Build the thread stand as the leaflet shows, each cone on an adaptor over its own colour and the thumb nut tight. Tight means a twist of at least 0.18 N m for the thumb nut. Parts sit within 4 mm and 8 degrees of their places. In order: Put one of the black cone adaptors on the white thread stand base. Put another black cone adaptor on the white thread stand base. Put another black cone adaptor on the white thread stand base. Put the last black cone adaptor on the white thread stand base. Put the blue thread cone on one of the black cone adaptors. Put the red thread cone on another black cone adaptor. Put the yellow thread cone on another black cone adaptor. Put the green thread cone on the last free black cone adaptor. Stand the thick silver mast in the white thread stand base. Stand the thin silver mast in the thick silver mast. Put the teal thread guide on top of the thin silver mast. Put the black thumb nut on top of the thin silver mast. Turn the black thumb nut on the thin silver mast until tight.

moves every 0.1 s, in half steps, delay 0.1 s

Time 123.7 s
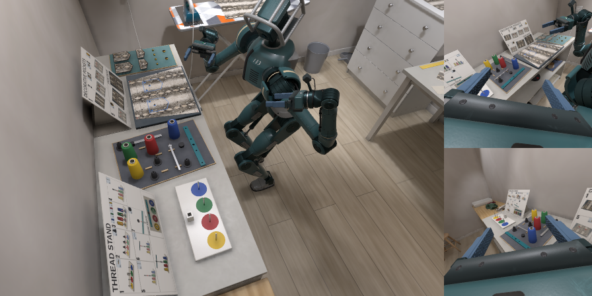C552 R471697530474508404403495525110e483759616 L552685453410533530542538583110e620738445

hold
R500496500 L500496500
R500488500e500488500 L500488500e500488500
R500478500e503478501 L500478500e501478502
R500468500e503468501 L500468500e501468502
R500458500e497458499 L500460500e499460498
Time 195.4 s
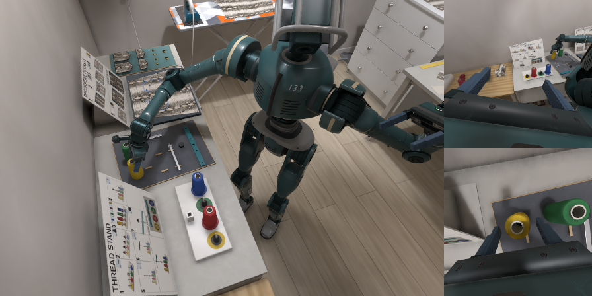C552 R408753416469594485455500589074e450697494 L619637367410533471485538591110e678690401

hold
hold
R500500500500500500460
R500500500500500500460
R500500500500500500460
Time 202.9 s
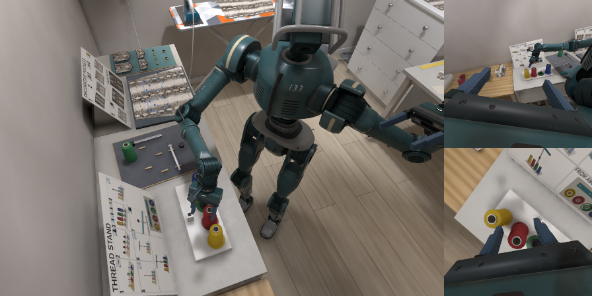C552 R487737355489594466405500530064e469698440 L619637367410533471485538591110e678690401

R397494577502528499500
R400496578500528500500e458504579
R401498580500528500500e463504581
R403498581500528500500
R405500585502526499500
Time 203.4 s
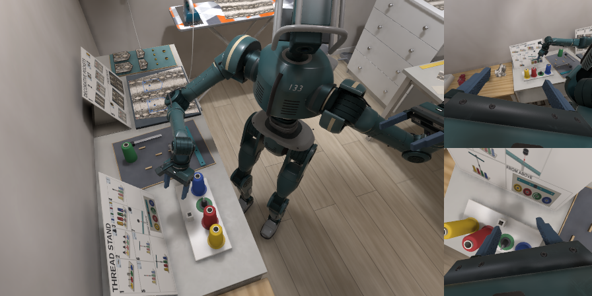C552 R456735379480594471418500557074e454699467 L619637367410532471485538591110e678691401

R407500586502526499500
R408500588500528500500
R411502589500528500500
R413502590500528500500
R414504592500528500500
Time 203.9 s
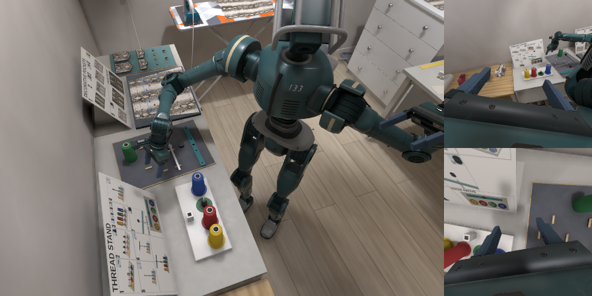C552 R433736401474594477433501575074e449695486 L619637367410533471485538591110e678690401

R415504594500528500500
R415506596502530499500
R419506594502530499500
R424510590500530500500
R432512583500530500500
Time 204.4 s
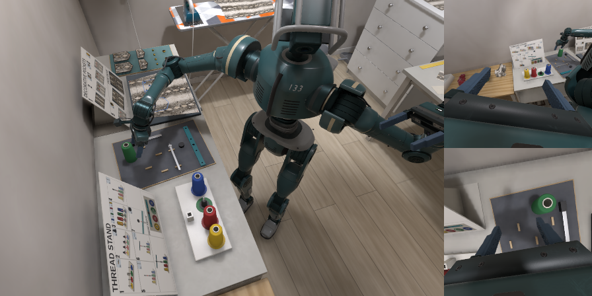C552 R408738430469594486460500592074e448686509 L619637367410533471485538591110e678690401

R451512560500522500500
R469508536501514502500
R485504517
R495502504500502500500
hold
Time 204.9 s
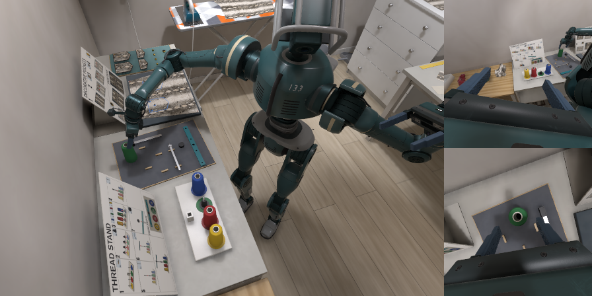C552 R400739440467594490471500596074e449683514 L619637367410533471485538591110e678690401

R502500499
R502502499
R497510499
R494522496
R490540496
R483552496
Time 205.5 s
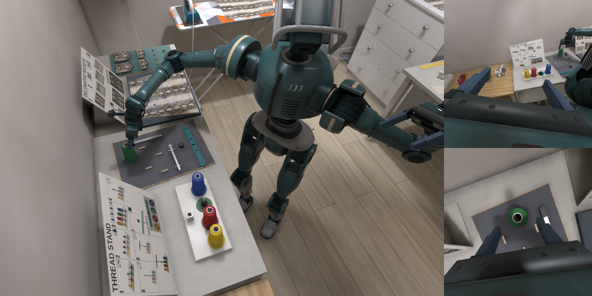C552 R400742439467594490471500596074e449684513 L619637367410533471485538591110e678690401

R483552494
R485542495
R490528497
R495514498
R497506499
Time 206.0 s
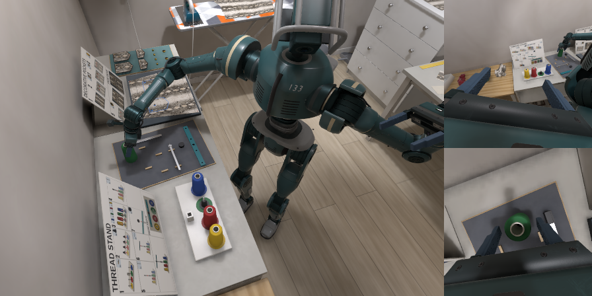C552 R396754438467594490471500596074e450690508 L619637367410533471485538591110e678690401

hold
hold
R500500500500500500460
R500500500500500500460
R500500500500500500460
R500500500500500500460
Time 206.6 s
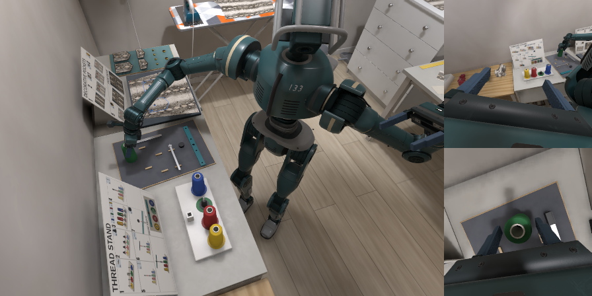C552 R395755438467594490471500596066e450690508 L619637367410533471485538591110e678690401

R500500500500500500460
R500500500500500500460
R500500500500500500490
R500500500500500500490
R500500500500500500490
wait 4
R501490497
R506476493
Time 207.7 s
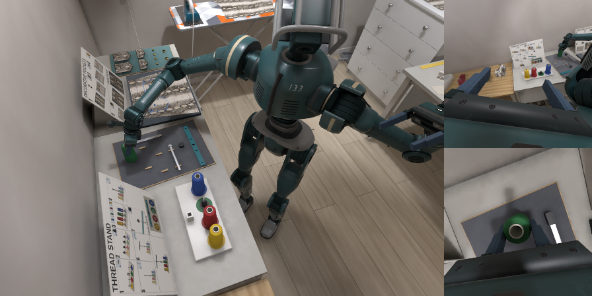C552 R396754438467594490471500596048e450690508 L619637367410533471485538591110e678691401

R517454478500494500500
R531436460500486500500
R548432438500480500500
R564436423500476500500
R576444416500474500500
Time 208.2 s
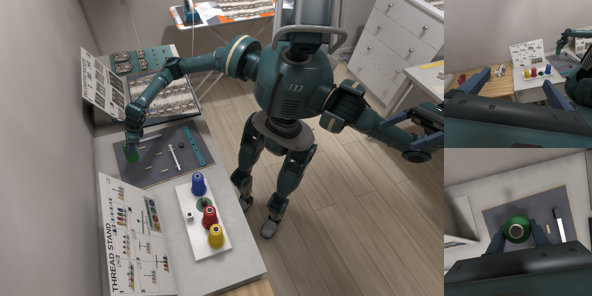C552 R406738424469594485458500591048e448688503 L619637367410533471485538591110e678690401

R583450416500474500500
R588454418500472500500
R592458423500472500500
R598464427500472500500
R603468429500472500500
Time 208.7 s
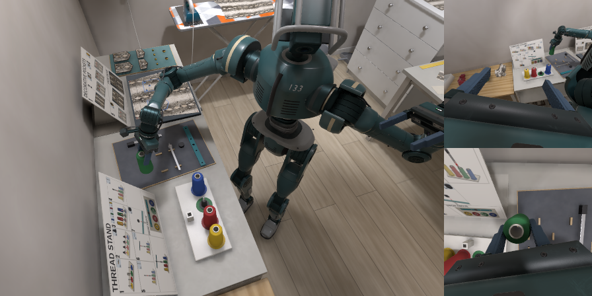C552 R428727404473594478438500578048e447691491 L619637367410533471485538591110e678690401

R608472436499472498500
R610474441499472498500
R614480446500470500500
R619488453500468500500
R620502461500466500500
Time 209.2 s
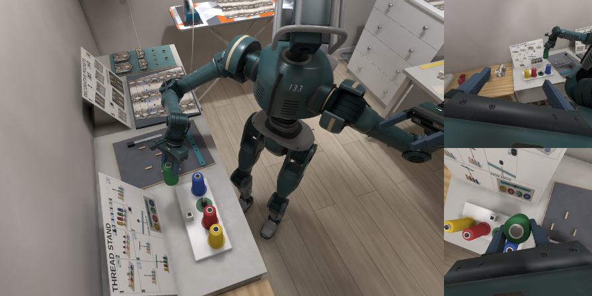C552 R459720387480594472418500558048e449693472 L619637367410533471485538591110e678690401

R616514467500466500500
R600532475499470498500
R580546483499476498500
R548544492500484500500
R522530496500492500500
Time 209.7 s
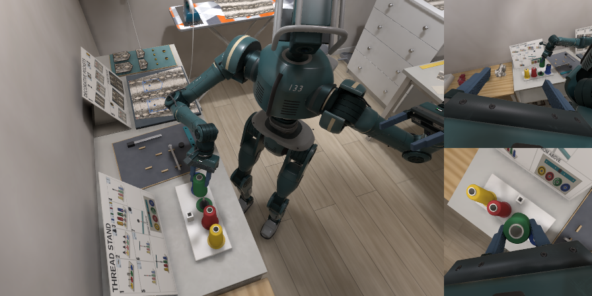C552 R487727380489594467406500533048e456699460 L619637367410533471485538591110e678690401

R508516499
hold
hold
R499506498
R499518496
R499532496499500498500
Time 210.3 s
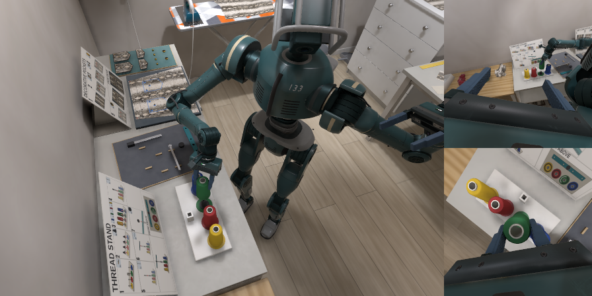C552 R488731380490594467405501531048e458701460 L619637367410533471485538591110e678690401

R500544496
R499552498
R500552500
R500548500
R500542500
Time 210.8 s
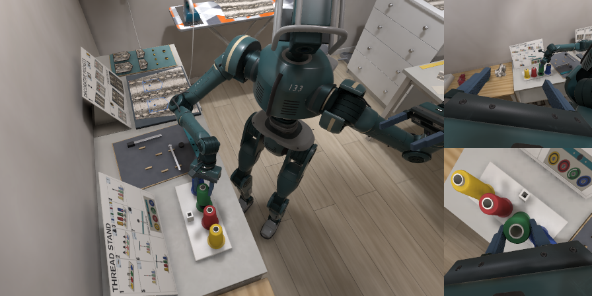C552 R488745379490594467405501531048e460706463 L619637367410533471485538591110e678690401

R500532500
R500522500
R500514500
R500506500
R500502500
